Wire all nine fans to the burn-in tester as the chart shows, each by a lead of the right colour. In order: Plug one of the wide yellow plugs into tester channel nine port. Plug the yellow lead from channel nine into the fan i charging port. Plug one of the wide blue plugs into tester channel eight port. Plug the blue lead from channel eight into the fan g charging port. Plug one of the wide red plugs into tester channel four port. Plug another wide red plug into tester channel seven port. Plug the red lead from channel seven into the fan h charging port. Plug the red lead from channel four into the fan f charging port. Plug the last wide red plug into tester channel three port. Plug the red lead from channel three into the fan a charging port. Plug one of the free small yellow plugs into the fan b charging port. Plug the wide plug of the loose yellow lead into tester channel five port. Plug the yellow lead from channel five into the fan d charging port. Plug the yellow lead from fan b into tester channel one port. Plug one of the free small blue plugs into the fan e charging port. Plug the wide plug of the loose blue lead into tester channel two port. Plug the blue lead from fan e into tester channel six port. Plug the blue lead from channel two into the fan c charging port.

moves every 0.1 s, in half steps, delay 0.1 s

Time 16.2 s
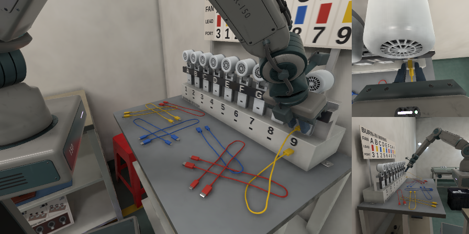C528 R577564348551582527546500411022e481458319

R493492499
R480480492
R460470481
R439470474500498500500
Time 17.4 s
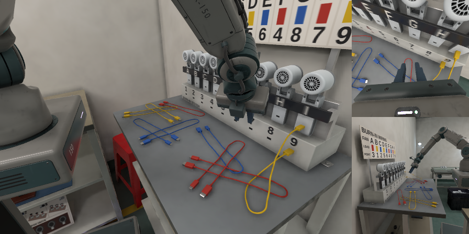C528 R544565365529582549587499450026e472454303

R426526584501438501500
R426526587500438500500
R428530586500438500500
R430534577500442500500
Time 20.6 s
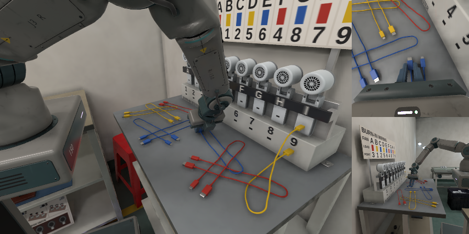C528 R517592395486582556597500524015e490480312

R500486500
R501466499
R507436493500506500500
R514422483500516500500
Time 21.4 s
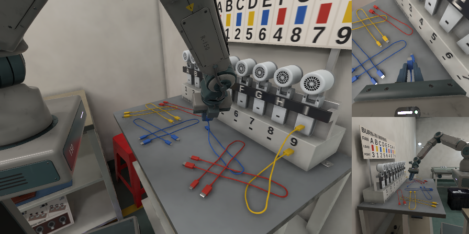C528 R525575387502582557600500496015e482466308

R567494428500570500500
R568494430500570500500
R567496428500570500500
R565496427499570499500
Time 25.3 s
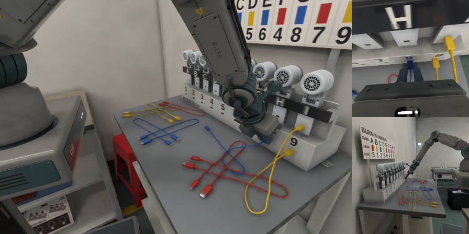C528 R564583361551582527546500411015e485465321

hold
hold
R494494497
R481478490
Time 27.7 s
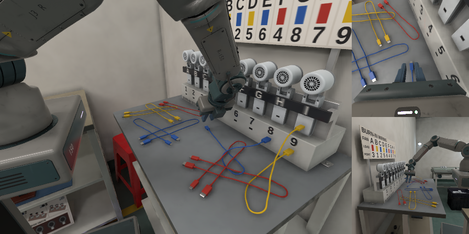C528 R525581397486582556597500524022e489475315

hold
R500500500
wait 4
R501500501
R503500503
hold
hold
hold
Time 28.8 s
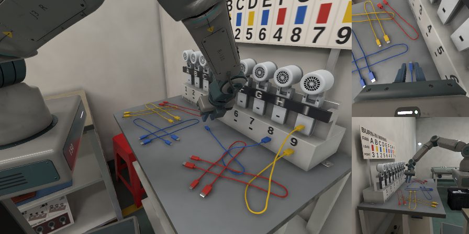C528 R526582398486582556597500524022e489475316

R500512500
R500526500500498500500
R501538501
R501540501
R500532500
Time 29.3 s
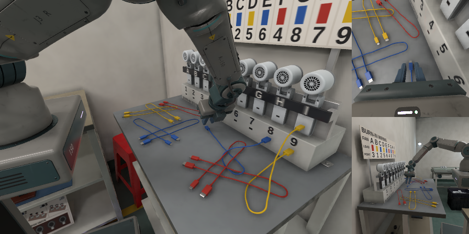C528 R526586398486582555597500525022e490479316

R500522500
R500512500
R500508500
R500506500
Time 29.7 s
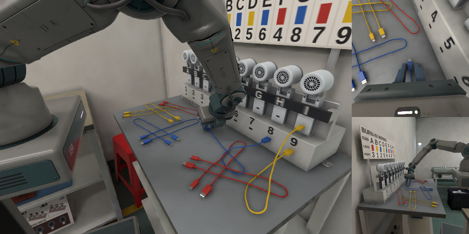C528 R526591398486582556597500525022e492483317

R500506500
R500504500500500500478
hold
hold
hold
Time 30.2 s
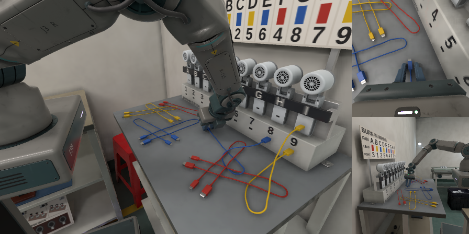C528 R526592398486582556597500525022e492483317

hold
hold
hold
hold
hold
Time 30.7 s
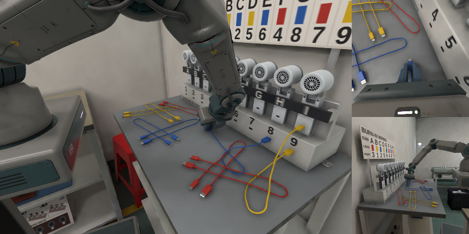C528 R526592398486582556597500525011e492483317

hold
R500486500
R501462499500502500500
R507428496500510500500
R514412488500522500500
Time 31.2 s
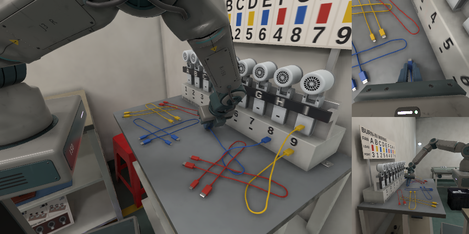C528 R526589398486582556597500524011e491481316

R529418476500544500500
R541436464500564500500
R549454456500576500500
R552462453500580500500
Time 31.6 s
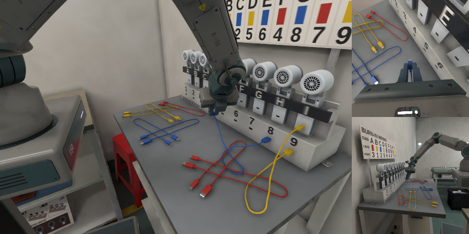C528 R531573393502582557600500497011e484466313

R552466450500580500500
R550466448500580500500
R547468448500578500500
R547472451499574499500
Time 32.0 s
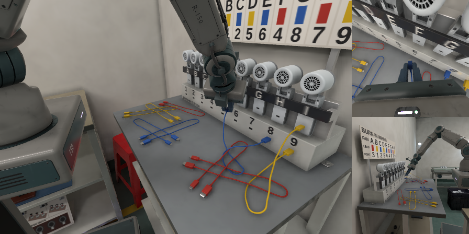C528 R542566383532582548583501444011e477453317

R542482460499564499500
R539492471500550500500
R537510491500528500500
R537520508
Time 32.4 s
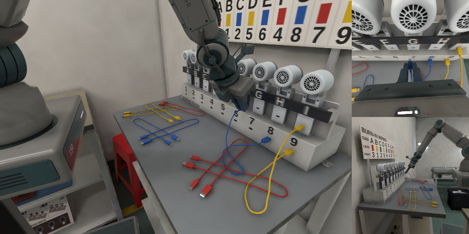C528 R550561375550582529550500414011e473445331

R528520514
R519508510
R507502504500500500500
hold
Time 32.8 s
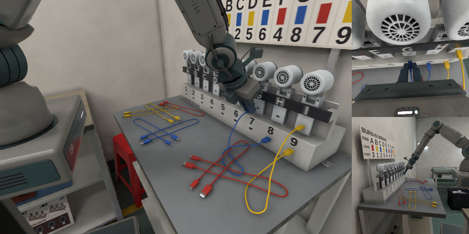C528 R556565377551582527547500412011e476448336

hold
hold
hold
R506498506
R511496508
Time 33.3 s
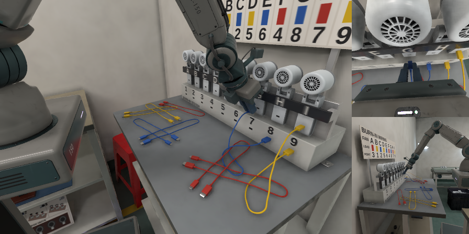C528 R557565377551582527547500411011e477448336

R517500511
R520504508
R521504510
R523500511
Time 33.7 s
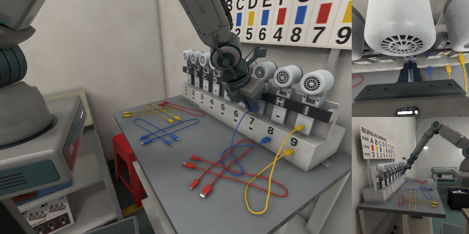C528 R560565379550582527547500412011e478449339

R523500511
hold
hold
R504500501
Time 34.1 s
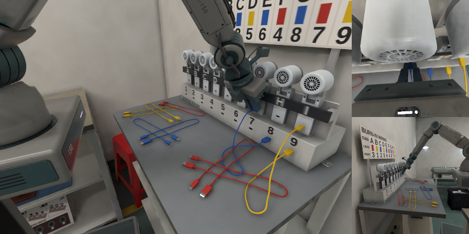C528 R561565379549583527547501412011e478450341

R499500499
R496500499
hold
hold
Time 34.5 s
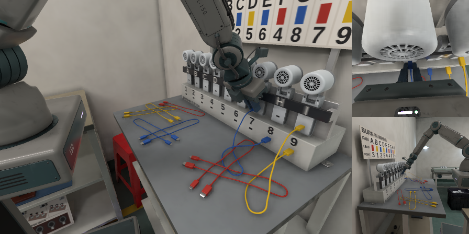C528 R561565379551582527546500411011e478450340

hold
R497498500500500500511
hold
hold
hold
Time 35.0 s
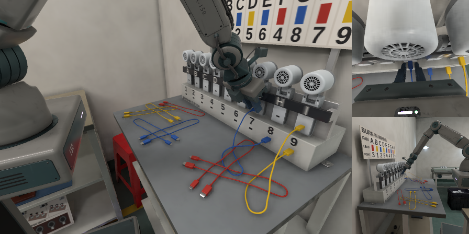C528 R560564379551582527546500411022e478449340

R497500497
R486488492
R469476483
R446468470500506500500
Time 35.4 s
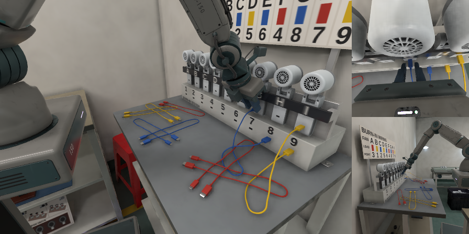C528 R559563378551582527546500411022e477449339

R429472456500516500500
R436486446500542500500e455454515
R450504443501566501504e465466561
R465516444500580503500e476482596
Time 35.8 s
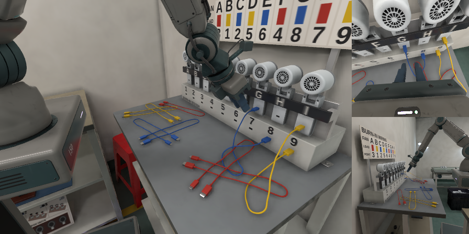C528 R546559369555582517529500404022e468439336

R471518444499584501500e482494608
R472516442497586500500e487504608
R471518444499588499500
R468518447500586500500
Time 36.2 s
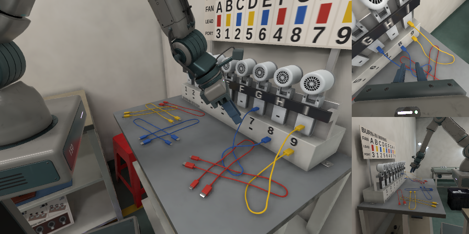C528 R540562357555582484472500404026e464437354

R467518445500586500500
R465518447499586501500
R464520448499586501500
R464518451499586501500
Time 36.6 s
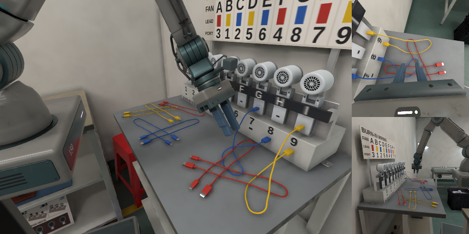C528 R533566347537582456423500436026e466441364

R463518452500586500500
R460518452500584500500
R460518455500584500500
R461516457500584500500
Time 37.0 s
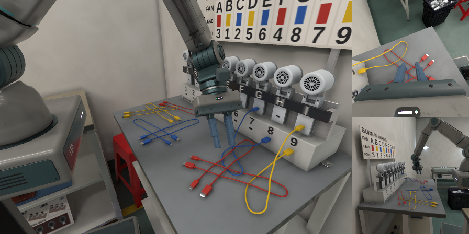C528 R525569337506582443400501490026e473447361

R461518460500584500500
R463524461500580500500
R466528467500574500500e536538432
R474538475501556501500e534540427
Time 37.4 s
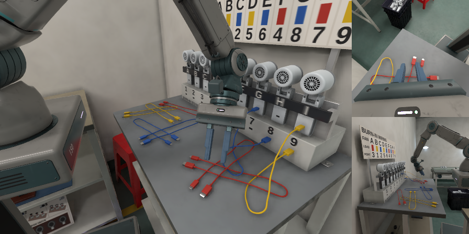C528 R518573329474582449411501546026e479453354

R484542482501538501500e529538439
R493536493500518500500e521530464
R497522500e512518479
R500510500
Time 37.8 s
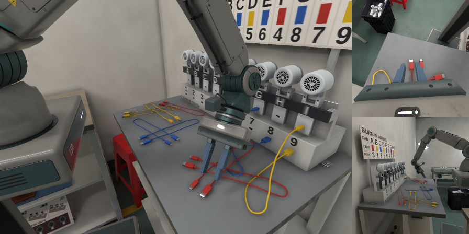C528 R515581326462582457425500566026e485461342

hold
hold
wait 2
R499510499500502500500
R494524497500504500500
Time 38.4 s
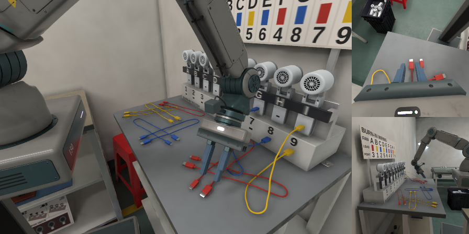C528 R515582326463582456424500565026e486462341

R494534497
R497536497
R499530499
R499524499
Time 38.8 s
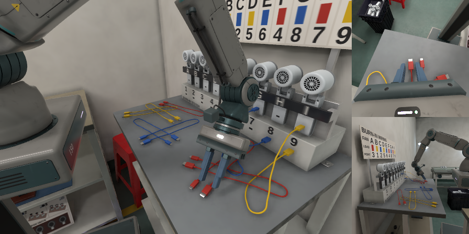C528 R514587326462582457425500567026e488466341

R500516500
R500510500
hold
hold
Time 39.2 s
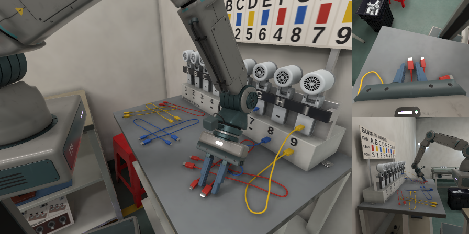C528 R514591326462582457425500567026e490468341

R500500500500500500474
hold
hold
hold
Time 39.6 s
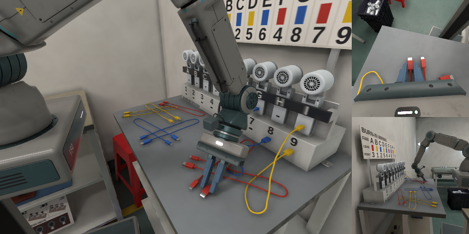C528 R514591326462582457425500567015e490468341

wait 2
R510494513
R522486524
R524460527
R519438524500496500500
R512430531500480500500
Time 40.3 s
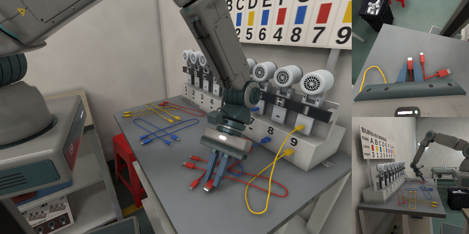C528 R517588329462582457425500567015e489468342

R503440545500460500500
R498462559500440500500
R494482567500426500500
R494494569499420501500e467466566
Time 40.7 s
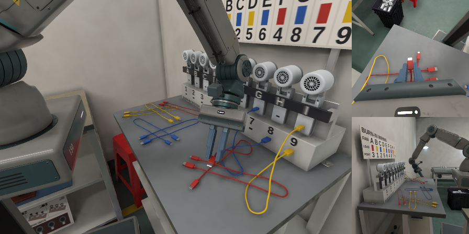C528 R518576338474582449411500546015e483458348

R495496574499420501500
R495496576500420500500
R495496576501420499500
R498496579500420500500
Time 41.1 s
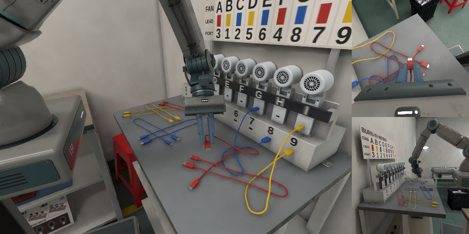C528 R517575352504582442400500492015e477451360

R500496583500422500500
R503496586500422500500
R504496588500422500500
R505496589500420500500
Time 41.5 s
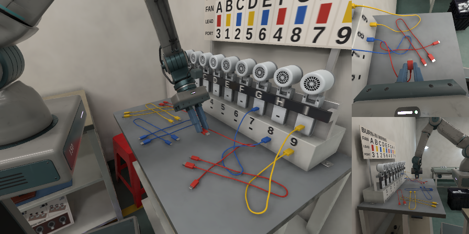C528 R517574369534582453419500441015e470447368

R507496590501422499500
R508496592503422500500
R508496595501422501500
R510494596500422500500
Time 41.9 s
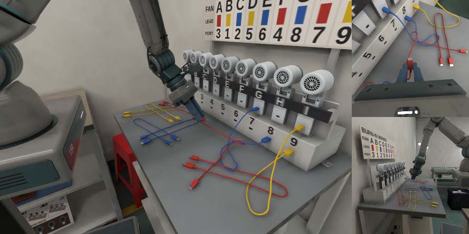C528 R518574387553582478462500408015e466444372

R508494597501422499500
R510496596501422499500
R510502590500426500500
R512518576500440500500
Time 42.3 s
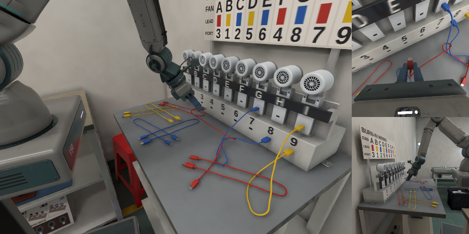C528 R520573406557582509516500401015e466444371

R516536558503458500500
R525544538503478500500e548550488
R530540524e538546498
R526526514
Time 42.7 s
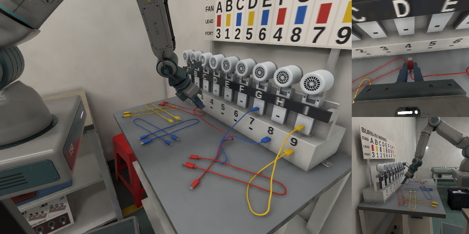C528 R523579419551582526546500411015e473451369

R517512508
R509502503
hold
hold
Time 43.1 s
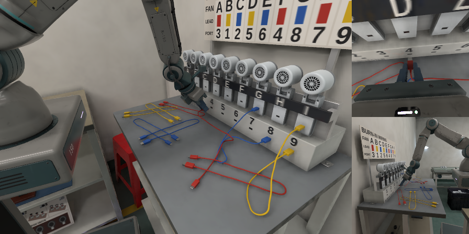C528 R527582421551582527546500411015e476455370

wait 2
R501496501
R506494503
R511498506
R517506508
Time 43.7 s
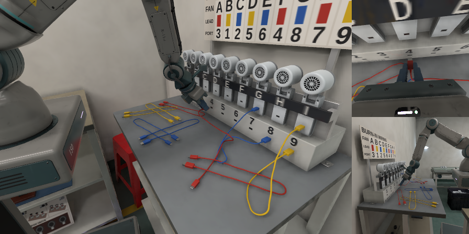C528 R528581421551582527546500411015e476455371

R524506512
R527500512
R521498510
R517498508500500497500
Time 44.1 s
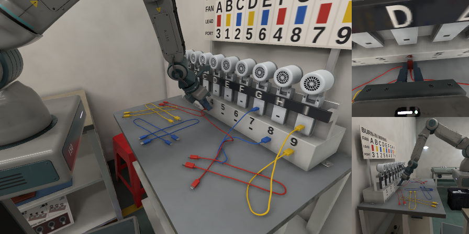C528 R530582423550582527546501411015e476456373

hold
hold
R503498500
R499498499
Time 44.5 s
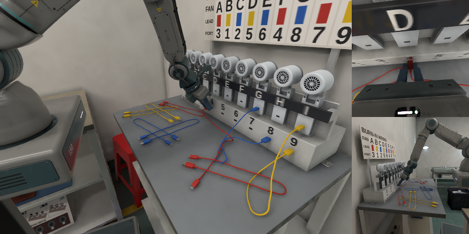C528 R531582423550582526546500411015e475457374

R497498497
hold
hold
R497496497500500500511
